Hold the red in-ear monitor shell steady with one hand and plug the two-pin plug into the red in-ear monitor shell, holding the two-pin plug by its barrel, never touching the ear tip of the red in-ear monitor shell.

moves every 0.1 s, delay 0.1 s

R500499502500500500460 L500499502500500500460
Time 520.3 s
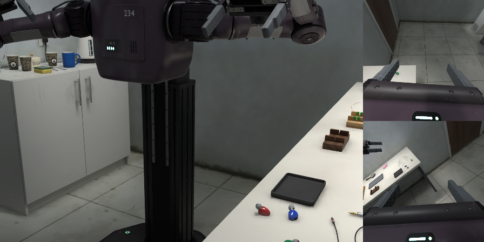C516 R405512469563548438422535448110e343522570 L523512425451555432420502560110e588512529

R502500501499500500460 L502501501500499500460
R507502500498499500460 L504505500500499500460
R515505498497498501460 L509512498500498499500
R523508495495497502460 L515520496499496499500
R532511492492496502460 L520528494499494499460
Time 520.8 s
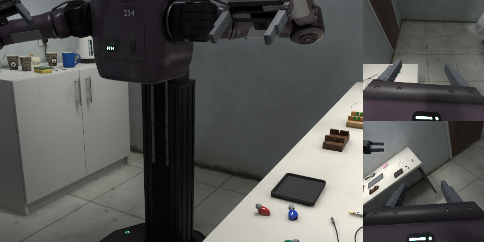C516 R409514467563547438423532445070e344523569 L527516424454555431418503557090e588512531

R540513491491495503460 L525535493499492498460
R545515491490494503471 L528539493500492497460e497507515
R546516491489494503500 L529540492500492498466
R546516491489494503500 L530541491499491498500
R546516492489494502500 L530540492499491498500
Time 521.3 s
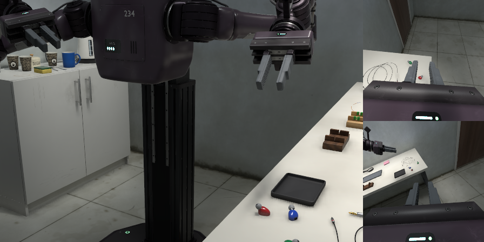C516 R433522461568539437428517433019e348531559 L541537419466556425411506545020e586516540

R546517494489494502500 L529540493500492498500e498506506
R546516495489494503500 L529540493500492497500e499508503
R546516495489494503500 L529540492499491497500e499507500
R546517496490494503500 L528541492499491498500e499509497
R546517497489494503500 L525541490499491498500e501507493
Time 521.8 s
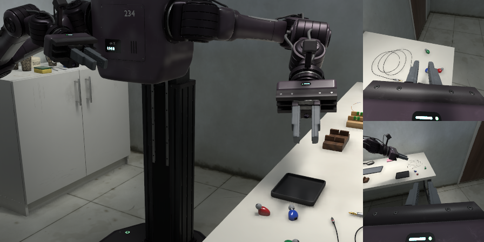C516 R459532457573530439436498423019e357541548 L558561414481557420405510530020e585519544

R546518498489494503500 L521541487499491497500e502509486
R546518498489495503500 L514537486500493498500e502512482
R546518499489494503500 L508531487500494498500
R546518501489494503500 L504522491499495499500
R546518502490494502500 L501513495499497499500
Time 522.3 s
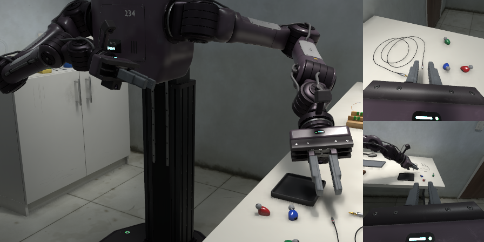C516 R486542455579522442446478419019e370549538 L567582406495557418402514516020e586524537

R546517503490494503500 L501505498
R545517502489494503500 L500501500
R540516502490495502500
R533513502492496502500
R524509501494497502500
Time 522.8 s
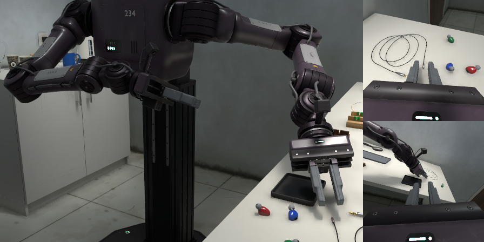C516 R511552456583516447457460419019e386554530 L567585405497557418402515514020e586525534

R515506501497498501500
R507503502498499500500
hold
R499499502500500500500
hold
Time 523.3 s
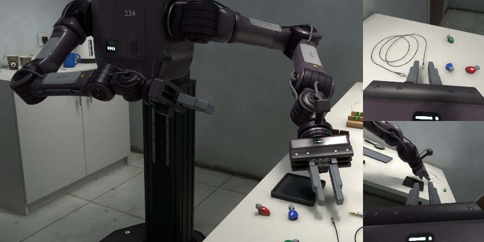C516 R517554456585514449459455420019e391555528 L567585405497557418402515514020e586525534

hold
hold
L500498501
L499497502
R499499502
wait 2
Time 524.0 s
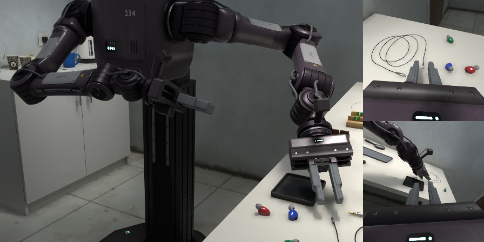C516 R516554456585515449459455420019e391555528 L567584405497557418402515514020e586525534

L500499501500500500496
L500500500
L499501498500501500500
L499502498
L500503498500502500500
L500504499
